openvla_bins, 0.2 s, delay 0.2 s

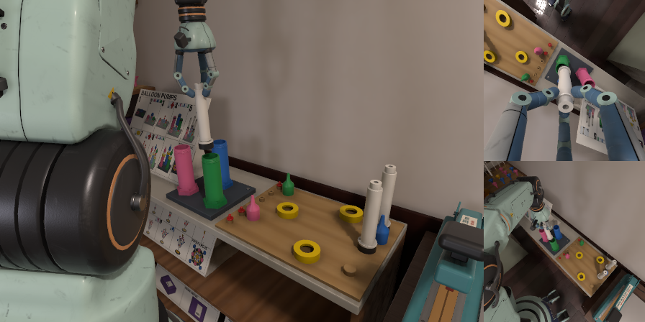R -100 -170 706, 5 92 39, -77 -21 60, 21, tips 0 -17 146, 17 10 146, -16 9 146. Base. Camera 448, -5 -92 -40

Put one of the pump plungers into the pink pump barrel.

104 122 149 128 128 128 12 128 128 128 128 128 128 128 128 128 128 128 128
